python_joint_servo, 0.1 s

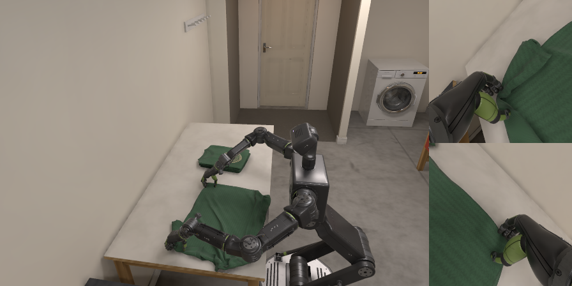R joints 97 43 -112 90 -117 48 -123, 599 -207 18, 0 0 -100, 99 10 0, 46, tips 15 17 125, 21 78 125, 4 77 125, -12 79 122, -28 81 109. L joints 73 45 -70 67 72 -55 7, 650 314 19, 0 0 -100, -97 24 0, 48, tips 15 -15 125, 21 -78 125, 4 -79 126, -13 -79 122, -27 -81 109. Torso joints 318. Base. Camera 186 1280 1201, 21 -85 -49, -98 -20 -6
right.servo_j([1.697, 0.743, -1.956, 1.579, -2.037, 0.831, -2.150])
right.gripper.move(0.046)
right.move_thumb(0.015, 0.017, 0.125)
right.move_index(0.021, 0.078, 0.125)
right.move_middle(0.004, 0.077, 0.125)
right.move_ring(-0.012, 0.079, 0.122)
right.move_little(-0.028, 0.081, 0.109)
left.servo_j([1.268, 0.792, -1.227, 1.172, 1.253, -0.956, 0.117])
left.gripper.move(0.048)
left.move_thumb(0.015, -0.015, 0.125)
left.move_index(0.021, -0.078, 0.125)
left.move_middle(0.004, -0.079, 0.126)
left.move_ring(-0.013, -0.079, 0.122)
left.move_little(-0.027, -0.081, 0.109)
torso.move(0.318)
base.move(0.000, 0.000, 0.000)

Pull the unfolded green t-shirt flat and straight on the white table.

right.servo_j([1.693, 0.741, -1.956, 1.577, -2.040, 0.828, -2.147])
right.gripper.move(0.032)
right.move_thumb(0.016, 0.030, 0.123)
right.move_index(0.021, 0.072, 0.125)
right.move_middle(0.004, 0.074, 0.125)
right.move_ring(-0.012, 0.073, 0.122)
right.move_little(-0.028, 0.075, 0.109)
left.servo_j([1.263, 0.790, -1.228, 1.169, 1.252, -0.952, 0.115])
left.gripper.move(0.032)
left.move_thumb(0.016, -0.029, 0.123)
left.move_index(0.021, -0.071, 0.124)
left.move_middle(0.004, -0.075, 0.125)
left.move_ring(-0.013, -0.073, 0.122)
left.move_little(-0.027, -0.075, 0.109)
